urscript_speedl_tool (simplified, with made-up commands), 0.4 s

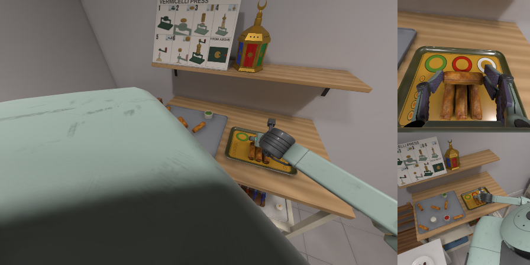R 297 440 428, 30 66 69, 94 -8 -33, 84. Base. Head 58 42. Camera 515, 0 67 74, 100 0 0

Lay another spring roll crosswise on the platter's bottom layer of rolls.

speedl(in_tool([-0.030, -0.005, 0.032, 0.00, 0.01, -0.03]), a=5)
rq_move(30)
set_base([0.000, 0.000, 0.000])
set_head([0.00, 0.00])
